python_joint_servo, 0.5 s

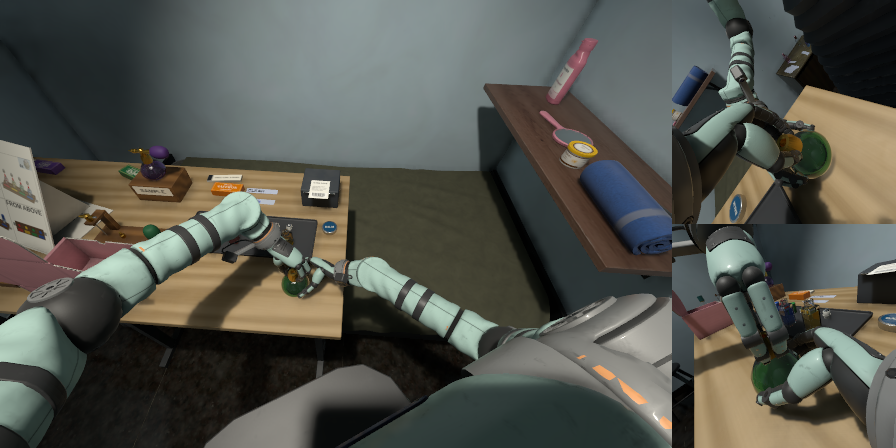R joints 6 25 -26 91 87 -34 20, 418 -81 27, -4 88 -48, 100 3 -2, 62, tips 14 2 105, 18 75 105, 3 76 106. L joints 70 10 -76 52 134 -81 -66, 418 -78 70, 0 -1 -100, 67 75 -1, 19, tips 14 -24 104, 21 -56 105, 5 -55 105. Torso joints 327. Base. Head -24 48. Camera 90 -33 652, 57 -27 -77, -41 -91 2
right.servo_j([0.098, 0.436, -0.456, 1.583, 1.518, -0.592, 0.340])
right.gripper.move(0.062)
right.move_thumb(0.014, 0.002, 0.105)
right.move_index(0.018, 0.075, 0.105)
right.move_middle(0.003, 0.076, 0.106)
left.servo_j([1.217, 0.168, -1.327, 0.907, 2.331, -1.412, -1.143])
left.gripper.move(0.019)
left.move_thumb(0.014, -0.024, 0.104)
left.move_index(0.021, -0.056, 0.105)
left.move_middle(0.005, -0.055, 0.105)
torso.move(0.327)
base.move(0.000, 0.000, 0.000)
head.move(-0.420, 0.837)

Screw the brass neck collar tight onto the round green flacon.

right.servo_j([0.098, 0.435, -0.457, 1.580, 1.519, -0.593, 0.339])
right.gripper.move(0.047)
right.move_thumb(0.014, 0.031, 0.102)
right.move_index(0.017, 0.057, 0.104)
right.move_middle(0.004, 0.068, 0.105)
left.servo_j([1.224, 0.141, -1.319, 0.863, 2.349, -1.472, -1.178])
left.gripper.move(0.004)
left.move_thumb(0.014, -0.035, 0.101)
left.move_index(0.019, -0.049, 0.104)
left.move_middle(0.005, -0.050, 0.103)
head.move(-0.418, 0.836)
